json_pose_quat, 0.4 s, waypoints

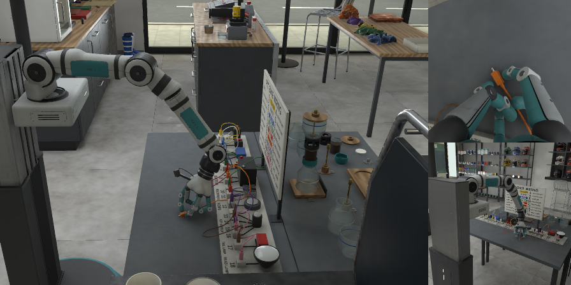R 565 -165 16, -44 -24 -87, 76 42 -50, 38, tips 0 28 100, 20 -6 147, 16 21 108, -16 21 108, -19 -6 146. Base. Camera 561 -1636 1022, 6 90 -44, 100 -6 2
{"arm": {"position": [0.565, -0.165, 0.016], "rotation": [0.133, -0.491, -0.832, 0.221], "gripper": 0.038, "thumb": [0.000, 0.028, 0.100], "index": [0.020, -0.006, 0.147], "middle": [0.016, 0.021, 0.108], "ring": [-0.016, 0.021, 0.108], "little": [-0.019, -0.006, 0.146]}, "base": [0.000, 0.000, 0.000]}

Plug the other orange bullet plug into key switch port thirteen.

{"arm": {"position": [0.565, -0.165, 0.014], "rotation": [0.132, -0.491, -0.832, 0.221], "index": [0.016, -0.005, 0.147], "middle": [0.016, 0.022, 0.109], "ring": [-0.016, 0.022, 0.109], "little": [-0.015, -0.005, 0.145]}}
